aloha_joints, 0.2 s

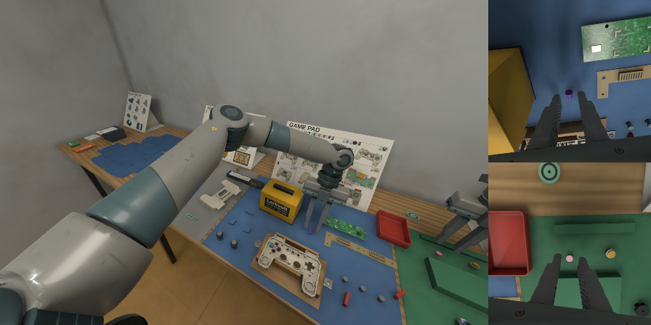R joints 113 56 -124 91 -77 75 -131, 624 -443 63, 0 1 -100, -33 -95 -1, 28. L joints 100 2 -111 78 121 -80 59, 554 -59 35, -30 4 -95, -15 -99 0, 28. Torso joints 603. Base. Camera 139 31 545, 77 31 -56, 38 -93 0
[1.749, 0.043, -1.944, 1.369, 2.104, -1.402, 1.037, 0.22, 1.977, 0.973, -2.170, 1.594, -1.343, 1.309, -2.286, 0.22, 0.603, 0.000, 0.000, 0.000]

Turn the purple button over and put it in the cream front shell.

[1.718, 0.024, -1.966, 1.313, 2.131, -1.413, 1.001, 0.13, 1.978, 0.975, -2.171, 1.596, -1.344, 1.309, -2.285, 0.22, 0.604, 0.000, 0.000, 0.000]
